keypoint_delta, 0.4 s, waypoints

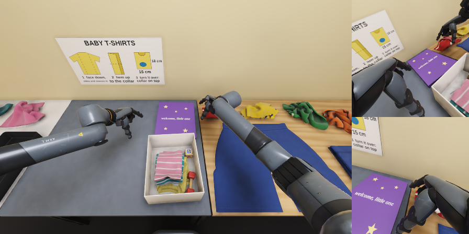R 149 609 590, -42 91 3, 13 3 99, 70, tips 17 -13 122, 29 104 124, 6 44 75, -13 41 67. L -192 552 435, 27 96 2, -21 8 -98, 70, tips 16 12 122, 29 -105 124, 6 -43 75, -13 -40 67. Base. Head 0 49. Camera 748, 0 75 66, 100 0 0

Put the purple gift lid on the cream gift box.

R500500499499500496501500505t500500501i500502500m500500500r500500500 L522563642556479487510498500t500500500i500500500m500500500r500500500 B500500500 E500500
